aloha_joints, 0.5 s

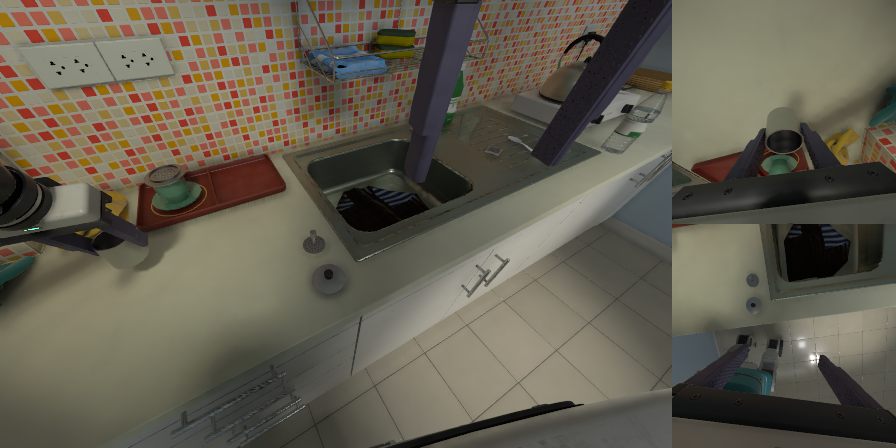R joints 154 43 -112 107 -40 102 -120, 318 -194 315, 0 0 -100, 0 -100 0, 128. L joints 122 64 -120 116 -100 69 -121, 506 318 89, 42 5 -91, -11 99 0, 61. Torso joints 361. Base. Head -12 46. Camera 149 -16 432, 68 -14 -72, -20 -98 0
[2.123, 1.121, -2.102, 2.030, -1.750, 1.208, -2.108, 0.48, 2.688, 0.752, -1.947, 1.864, -0.703, 1.775, -2.095, 1.00, 0.361, 0.000, 0.000, 0.000, -0.202, 0.800]

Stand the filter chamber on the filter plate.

[2.063, 0.895, -2.007, 1.656, -1.594, 1.199, -2.311, 0.45, 2.688, 0.753, -1.948, 1.863, -0.703, 1.775, -2.095, 1.00, 0.361, 0.000, 0.000, 0.000, -0.203, 0.798]
